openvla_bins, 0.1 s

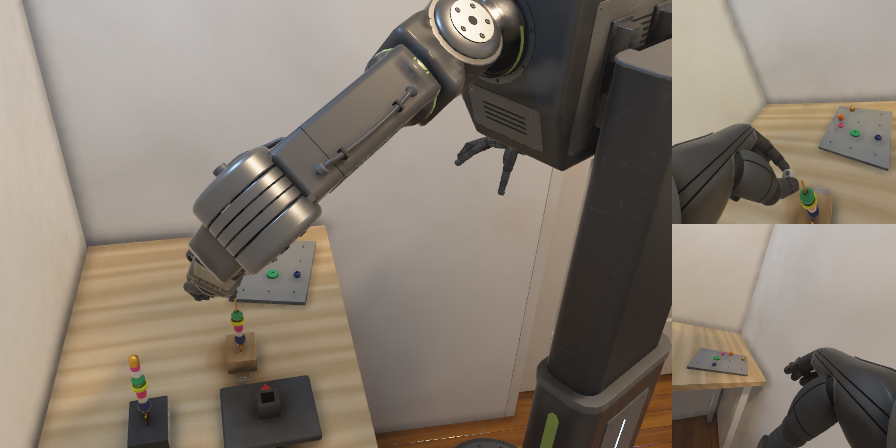R 278 -93 1328, -48 79 37, -76 -59 27, 81, tips 13 -10 103, 18 89 104, 3 90 105, -11 90 102, -24 88 86. L -174 111 1117, 27 58 77, 76 36 -54, 1, tips 14 -33 104, 12 -57 105, 6 -37 57, -8 -35 51, -18 -34 46. Base. Camera 882, -1 -82 -57

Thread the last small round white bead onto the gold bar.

128 128 128 128 128 128 255 128 128 128 128 128 128 128 128 128 128 128 128 128 128 128 129 128 129 128 128 128 0 128 128 128 128 128 128 128 128 128 128 128 128 128 128 128 128 128 128
